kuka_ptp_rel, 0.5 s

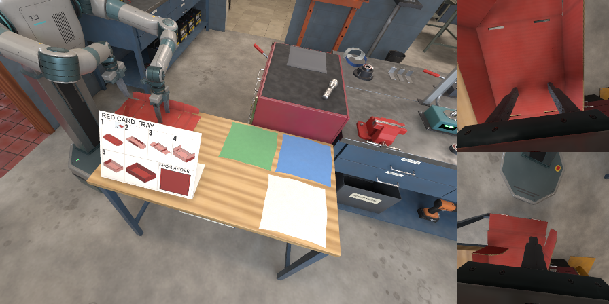R joints 91 5 -111 128 -110 70 -63, 368 68 876, 8 12 -99, -18 98 10, 0. L joints 76 23 -94 93 76 -81 81, 603 77 815, 0 0 -100, -18 98 0, 80. Torso joints 725. Base. Camera 1264 -615 1650, -21 59 -78, 90 43 8

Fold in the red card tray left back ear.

R: PTP_REL {A1 -0.15, A2 -14.51, A3 1.83, A4 -14.37, A5 7.42, A6 4.29, A7 -1.21}
R: GRIP(0.1)
L: PTP_REL {A1 -0.15, A2 -0.05, A3 -0.07, A4 -0.13, A5 -0.14, A6 0.13, A7 -0.03}
SET_torso({t1 2.0})
